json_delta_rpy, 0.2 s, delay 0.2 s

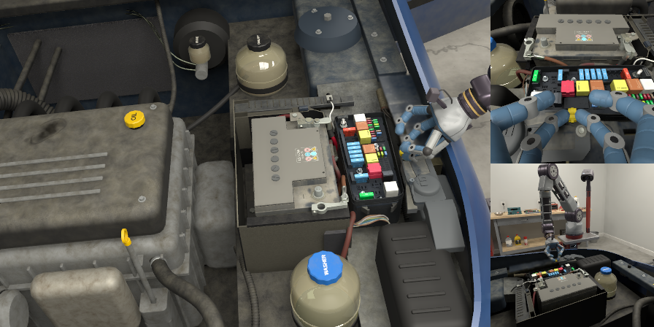R 634 -298 32, 76 -3 -65, -2 -100 3, 38, tips 18 -27 131, 18 27 131, -18 11 149, -18 -11 149. Camera 923 535 889, 5 -70 -72, -99 4 -11

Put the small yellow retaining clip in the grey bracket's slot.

{"arm": {"position": {"x": -0.1, "y": -0.2, "z": 0.0}, "middle": {"middle_x": 0.0, "middle_y": -0.5, "middle_z": -1.3}, "ring": {"ring_x": 0.0, "ring_y": 0.2, "ring_z": -0.9}}}
